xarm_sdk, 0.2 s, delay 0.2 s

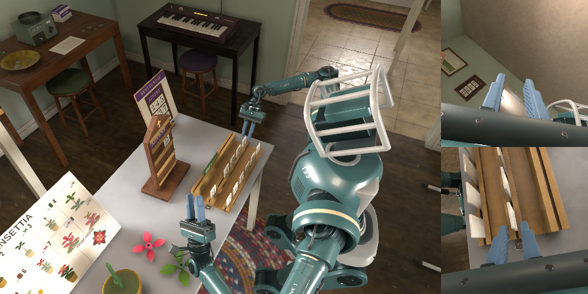R 377 -333 835, 11 56 -82, 98 -20 0, 20. L 431 222 1086, 24 -58 78, -82 30 48, 30. Base. Camera 212 730 1893, 18 -66 -73, -97 -26 0
right.set_servo_cartesian([377.0, -332.9, 834.9, 180.0, -35.0, 78.6])
right.set_gripper_position(152)
left.set_servo_cartesian([430.7, 222.4, 1085.7, 31.6, -23.7, 56.0])
left.set_gripper_position(232)
base.move(0.0, 0.0, 0.0)

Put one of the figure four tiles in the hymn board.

right.set_servo_cartesian([377.0, -332.8, 835.7, 180.0, -35.0, 78.6])
right.set_gripper_position(0)
